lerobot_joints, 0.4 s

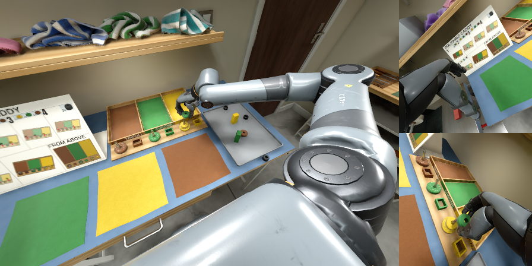R joints 61 80 -72 120 66 -41 30, 577 -183 935, 1 1 -100, 83 56 1, 34, tips 17 24 123, 26 73 125, 6 75 125, -13 42 57. L joints -42 61 71 122 91 -86 -3, 320 566 1106, 1 0 -100, -100 1 -1, 96, tips 17 13 122, 29 -106 123, 6 -107 125, -18 -107 121. Torso joints 642. Base. Head -26 52. Camera 118 -33 1390, 56 -27 -78, -44 -90 0
{"right_j1.pos": 60.8, "right_j2.pos": 79.7, "right_j3.pos": -72.3, "right_j4.pos": 119.6, "right_j5.pos": 66.4, "right_j6.pos": -40.7, "right_j7.pos": 29.9, "right_grip.pos": 35, "right_thumb_x.pos": 16.9, "right_thumb_y.pos": 23.7, "right_thumb_z.pos": 123.4, "right_index_x.pos": 25.9, "right_index_y.pos": 73.3, "right_index_z.pos": 124.6, "right_middle_x.pos": 5.6, "right_middle_y.pos": 75.0, "right_middle_z.pos": 124.7, "right_ring_x.pos": -13.5, "right_ring_y.pos": 42.1, "right_ring_z.pos": 57.1, "left_j1.pos": -42.2, "left_j2.pos": 60.7, "left_j3.pos": 71.2, "left_j4.pos": 122.1, "left_j5.pos": 91.4, "left_j6.pos": -86.3, "left_j7.pos": -3.5, "left_grip.pos": 100, "left_thumb_x.pos": 16.9, "left_thumb_y.pos": 12.7, "left_thumb_z.pos": 121.9, "left_index_x.pos": 29.1, "left_index_y.pos": -106.0, "left_index_z.pos": 123.5, "left_middle_x.pos": 5.6, "left_middle_y.pos": -107.0, "left_middle_z.pos": 124.6, "left_ring_x.pos": -18.0, "left_ring_y.pos": -107.0, "left_ring_z.pos": 121.0, "t1.pos": 641.6, "forward.pos": 0.0, "left.pos": 0.0, "turn_left.pos": 0.0, "pan.pos": -25.9, "tilt.pos": 51.7}

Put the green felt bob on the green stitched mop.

{"right_j1.pos": 65.0, "right_j2.pos": 68.3, "right_j3.pos": -74.0, "right_j4.pos": 116.5, "right_j5.pos": 63.8, "right_j6.pos": -44.5, "right_j7.pos": 31.5, "right_grip.pos": 20, "right_thumb_x.pos": 18.1, "right_thumb_y.pos": 38.4, "right_thumb_z.pos": 120.3, "right_index_x.pos": 25.0, "right_index_y.pos": 65.8, "right_index_z.pos": 123.3, "right_middle_x.pos": 5.6, "right_middle_y.pos": 67.3, "right_middle_z.pos": 122.2, "right_ring_x.pos": -13.3, "right_ring_y.pos": 41.7, "right_ring_z.pos": 57.3, "left_j1.pos": -42.2, "left_j2.pos": 60.7, "left_j3.pos": 71.1, "left_j4.pos": 122.1, "left_j5.pos": 91.4, "left_j6.pos": -86.2, "left_j7.pos": -3.5, "left_grip.pos": 100, "left_thumb_x.pos": 16.9, "left_thumb_y.pos": 12.7, "left_thumb_z.pos": 121.9, "left_index_x.pos": 29.1, "left_index_y.pos": -106.0, "left_index_z.pos": 123.5, "left_middle_x.pos": 5.6, "left_middle_y.pos": -107.0, "left_middle_z.pos": 124.6, "left_ring_x.pos": -18.0, "left_ring_y.pos": -107.0, "left_ring_z.pos": 121.0, "t1.pos": 642.4, "forward.pos": 0.0, "left.pos": 0.0, "turn_left.pos": 0.0, "pan.pos": -25.7, "tilt.pos": 51.6}
